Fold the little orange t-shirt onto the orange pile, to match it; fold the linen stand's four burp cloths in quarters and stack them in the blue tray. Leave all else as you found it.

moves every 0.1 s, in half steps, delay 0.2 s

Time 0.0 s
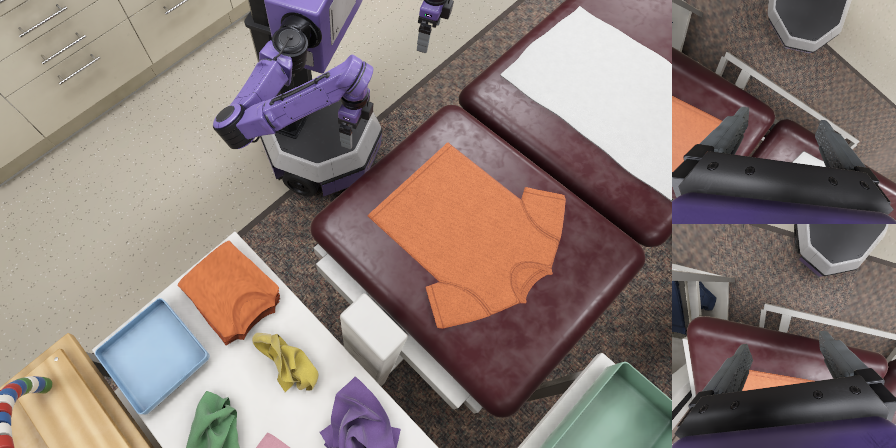C567 R503790437500600500539500592094e428772429 L555772499500600500539500592094e553727582

hold
R500496500 L500496500
R500486500e500486500 L500486500e500486500
R500472500e500472500 L500472500e500472500
R500456500e500456500 L500456500e500456500
R500442503e504450498 L500444503e497448500
R500436503e506448497 L501438501e496446499
R500440500e504448498 L500440500e497448500
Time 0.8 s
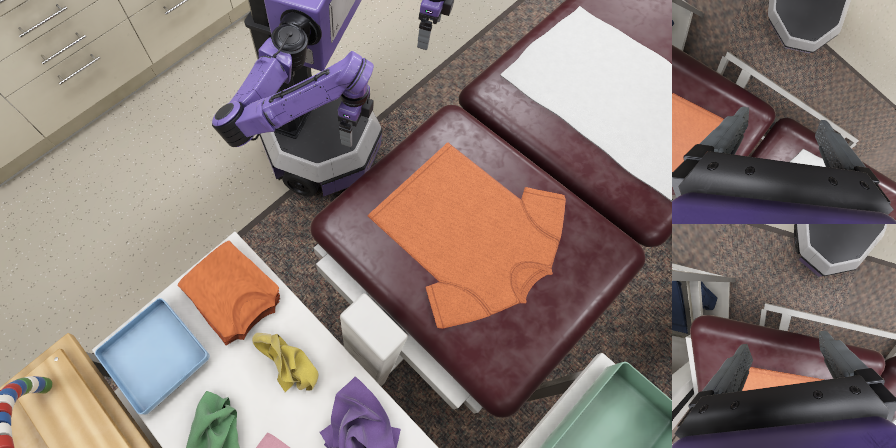C567 R503785436500600500539500592094e428766429 L555766499500600500539500592094e552721582

R500446500e501450499 L500446500e499448499
R500448500e500448500 L500448500e500448500
R500448500e500448500 L500448500e500448500
R500446500e500448500 L500448500e500448500
R500448500e500448500 L499448501e500448500
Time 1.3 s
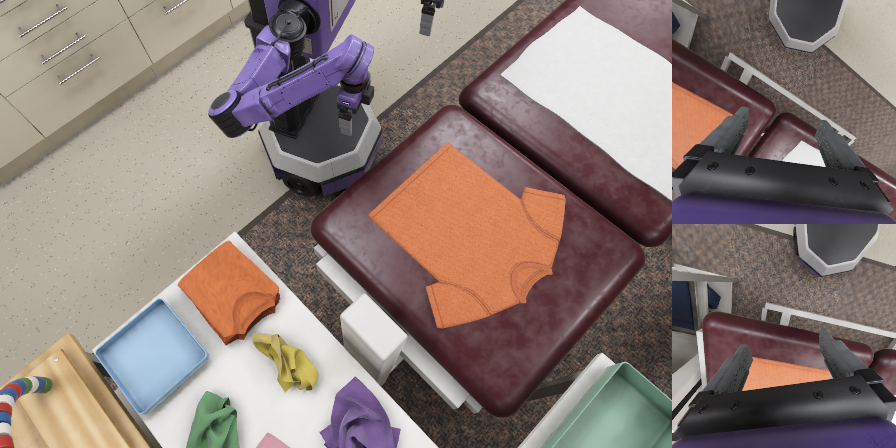C567 R503772437500600500539500592094e429754429 L555754499500600500539500592094e552709582

R500450500e500448500 L500450500e501448501
R500448500e500446500 L500446500e501446501
R500446500e500444500 L500446500e501446501
R500444500e500444500 L500446500e500446500
R500450500e499446501 L500452503e501448501
